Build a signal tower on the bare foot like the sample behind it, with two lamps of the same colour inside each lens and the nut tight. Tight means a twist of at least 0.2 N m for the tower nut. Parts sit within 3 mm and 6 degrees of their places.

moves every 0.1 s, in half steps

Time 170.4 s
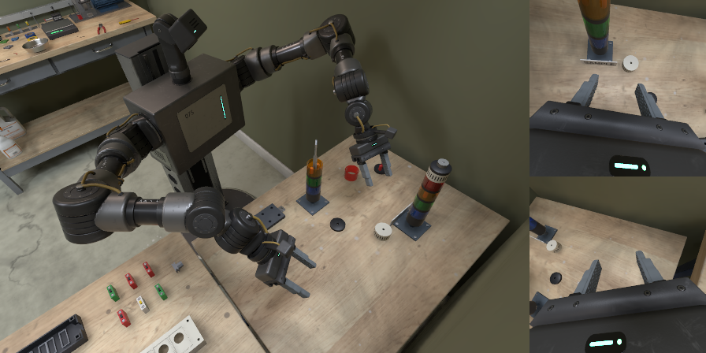C547 R507672326569569476468500405062e398615343 L571681406530580448413500450066e549609502

L512528531506458502500
L508530538505458504500
L500534548503458503500
L493538558503458503500
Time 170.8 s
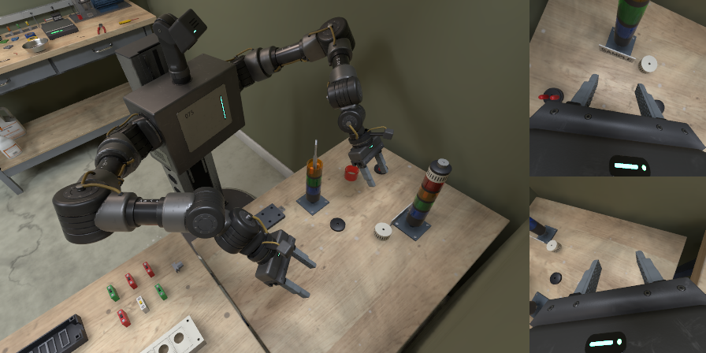C547 R508672326569569476468500405062e398615343 L573687413542582460432500427066e548610499

L484544576503460503500
L475550591503460503500e505502510
L466550600501464502500e508502517
L461548603501470502500e509506519
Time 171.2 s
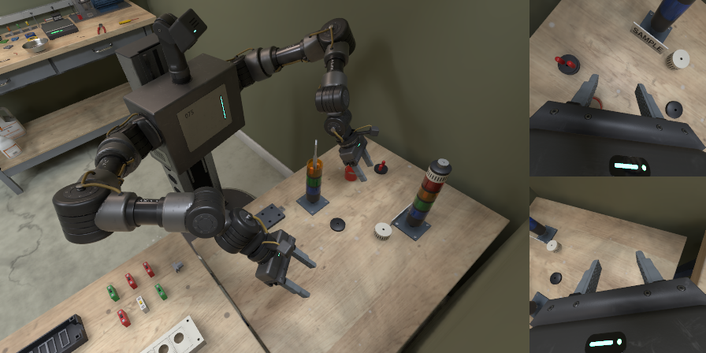C547 R508672326569569476468500405062e398615343 L568696429549583474453500412066e549611500

L465540590501478502500e507504519
L474530567503484503500e507508512
L485516537e503502505
hold
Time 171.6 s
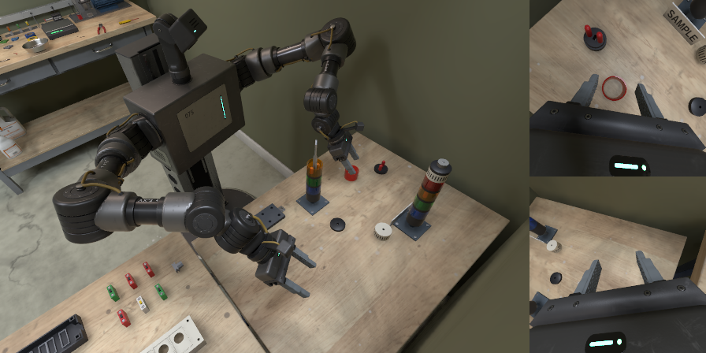C547 R508672326569569476468500405062e398615343 L563702443551584480464500407066e550612503

hold
hold
L500516500
L500534500
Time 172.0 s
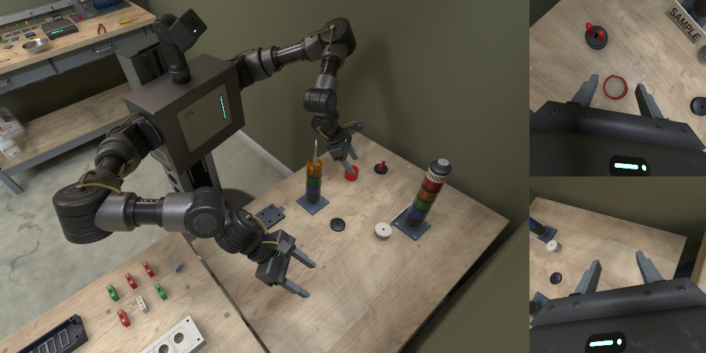C547 R508672326569568476468500405062e398615343 L563703444551584481464501407066e550613503

L500548500
L502546499
L500542500
L500532500
